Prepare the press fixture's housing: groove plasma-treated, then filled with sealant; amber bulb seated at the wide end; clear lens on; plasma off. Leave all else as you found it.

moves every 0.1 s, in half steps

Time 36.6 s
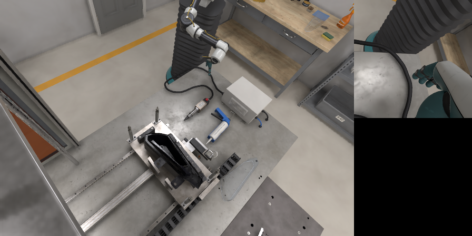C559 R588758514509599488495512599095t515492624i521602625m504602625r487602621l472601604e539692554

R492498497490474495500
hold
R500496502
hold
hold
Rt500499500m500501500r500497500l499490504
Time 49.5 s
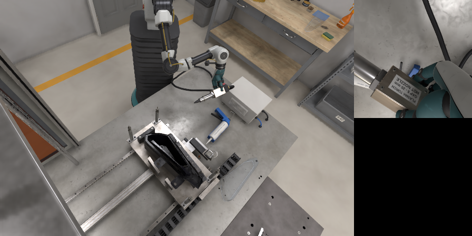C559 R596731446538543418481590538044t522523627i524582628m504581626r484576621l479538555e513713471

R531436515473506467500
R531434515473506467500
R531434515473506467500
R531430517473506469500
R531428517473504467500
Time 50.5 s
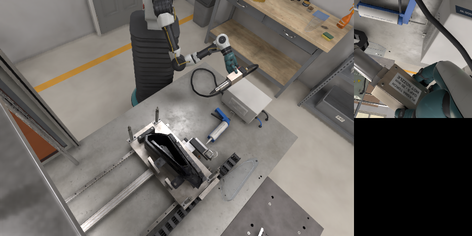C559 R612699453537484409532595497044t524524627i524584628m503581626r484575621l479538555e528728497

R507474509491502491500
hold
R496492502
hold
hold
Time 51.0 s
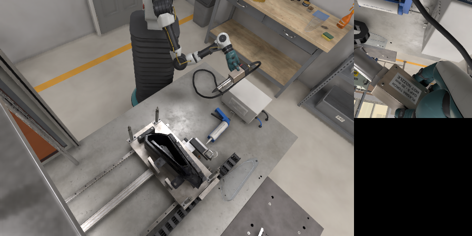C559 R613696453536479409535593493044t524524627i524584628m503581626r484575621l479538555e530728499

hold
B499500500
R498494502 B497498500
B494496500
B491493500
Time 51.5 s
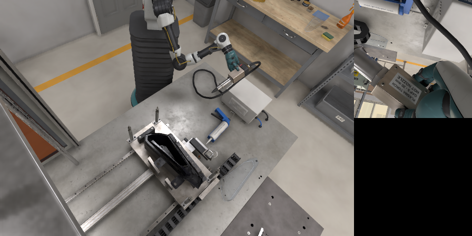C559 R612696452536479409535593493044t524524627i524584628m503581626r484575621l479538555e528728498

B487491501
B483488501
B479486501
B476484500
B474482501
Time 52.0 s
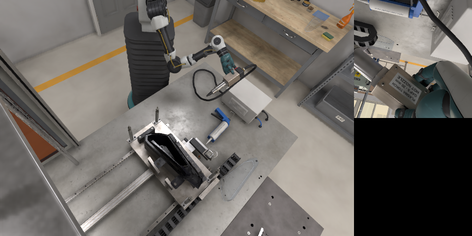C559 R604696446536479409535593493044t524524627i524584628m503581626r484575621l479538555e520728491

B471480501
B468478501
B466476501
B463474501
B461473501
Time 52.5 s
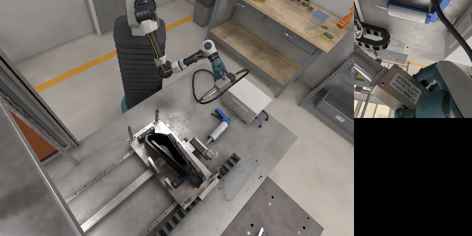C559 R588696432537479409536593493044t524524627i524584628m503581626r484575621l479538555e505728478

B460472501
B458471502
B457471502
B455470502
B456469501
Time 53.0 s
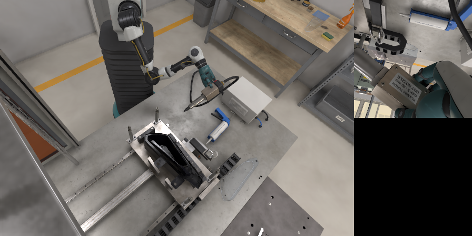C559 R570696418537479409536593493044t524524627i524584628m503581626r484575621l479538555e485728462

B455468501
B455469501
B455469502
B455469502
B456469502
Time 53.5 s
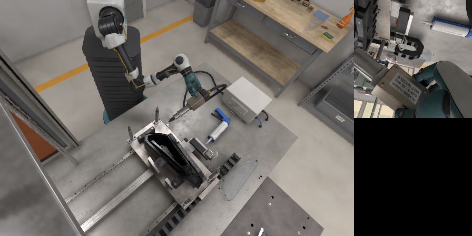C559 R549696400538479410536593493044t524524627i524584628m503581626r484575621l479538555e464728445

B457471501
B459472501
B460472501
B462473501
B464475501
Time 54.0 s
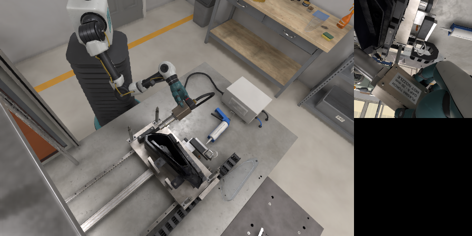C559 R528696383538479410536593494044t524524627i524584628m503581626r484575621l479538555e445729428

B466477501
B469479501
B472481501
B475482501
B477484501
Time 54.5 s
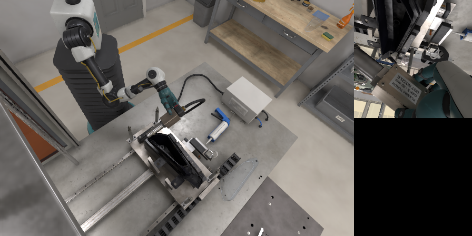C559 R516696372538479410536593494044t524524627i524584628m503581626r484575621l479538555e431729416

B480487501
B484489501
B488491500
B491494500
B495497500
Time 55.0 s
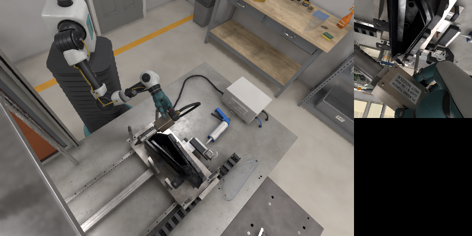C559 R509696366539479410536593494044t524524627i524584628m503581626r484575621l479538555e424729410

hold
hold
hold
hold
hold
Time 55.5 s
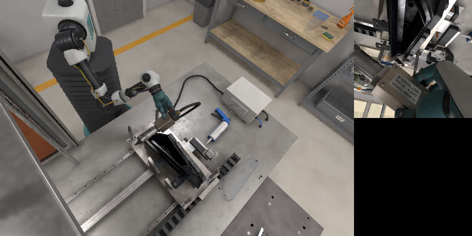C559 R509696366539479410536593494044t524524627i524584628m503581626r484575621l479538555e424728410

hold
hold
hold
hold
R501484508503508488500
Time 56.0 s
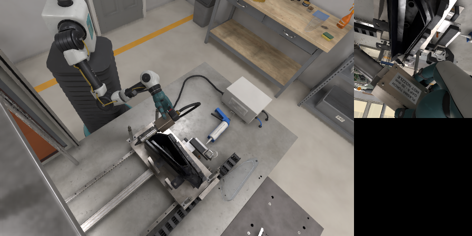C559 R509696366539479410536593494044t524524627i524584628m503581626r484575621l479538555e424728410

R503476510506514474500
R507470515509520467500
R507472515509520465500
R507470515509520465500
R507472515509518465500
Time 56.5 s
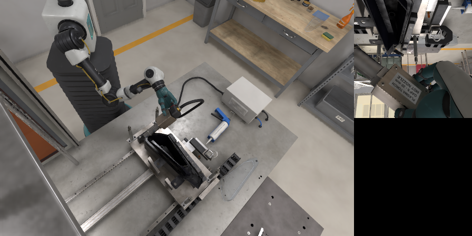C559 R510692369520479404556583494044t524524627i524584628m503581626r484575621l479538555e430728417

R505472512509518465500
R505472512507518465500
R505474512507518465500
R505474514505518464500
R505476514505518464500
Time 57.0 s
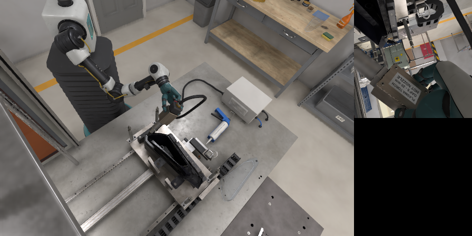C559 R511687371500483401576564489044t524524627i524584628m503581626r484575621l479538555e436726423

R505478512503516464500
R505480512503516464500
R503484512501518464500
R503488512501518462500
R503492512499518462500
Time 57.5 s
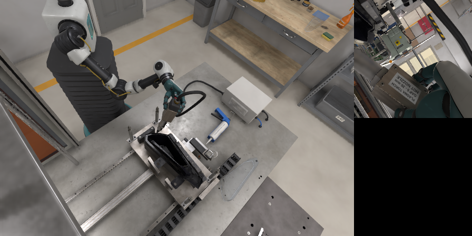C559 R512684374480489403590537477044t524524627i524583628m504581626r485575621l479538555e440724427

R503498512499518464500
R503506510501518466500
R503516508501516466500
R501524508503514470500
R497532506502508482500
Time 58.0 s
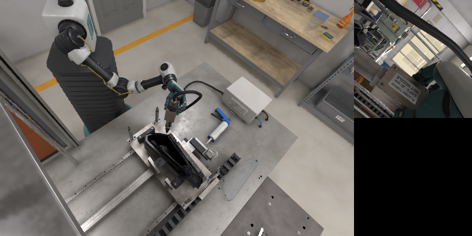C559 R513689376465498406593513465044t525523627i524583628m504581626r485575621l479538555e441724430

R496534504501504492500
R496524502
R498508502500500498500
hold
hold
